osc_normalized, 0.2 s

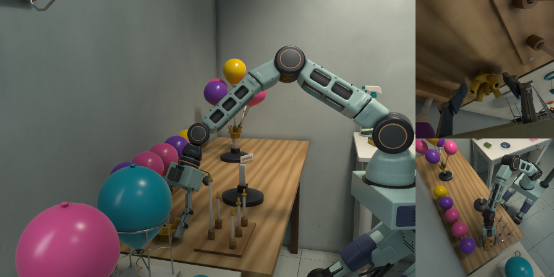R 690 55 36, 36 37 -86, -72 70 0, 96. Base. Camera 591 1079 517, -2 -98 -22, -100 3 -3

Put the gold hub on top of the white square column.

[0.000, 0.000, 0.000, 0.000, 0.000, 0.000, 0.18, 0.000, 0.000, 0.000]
